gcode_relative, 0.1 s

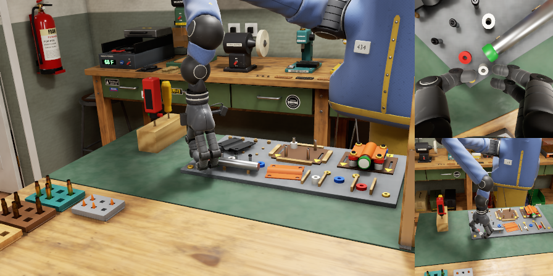R 817 -114 28, 0 -1 -100, 30 95 -1, 27, tips 0 -26 159, 15 24 160, -15 24 160. Camera 1516 794 515, -59 -74 -34, -77 64 -6

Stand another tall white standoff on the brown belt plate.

G91 G1 X-0.5 Y0.2 Z-1.4 A0.0 B0.0 C0.0 S27.8
